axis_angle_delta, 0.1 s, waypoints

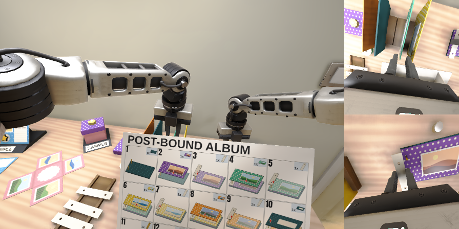R 549 -282 857, 0 0 -100, -12 -99 0, 23. L 528 -49 972, 18 0 -98, -30 -95 -6, 22. Base. Camera 130 -9 1275, 87 -8 -49, -9 -100 0

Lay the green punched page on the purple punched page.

right position: -0.2 -2.1 -0.1; rotation: 0.28 0.45 -0.85 0.2; gripper: 1.9
left position: 0.9 0.4 -4.2; rotation: -0.92 0.40 -0.03 1.8
base: 0.0 0.0 0.0
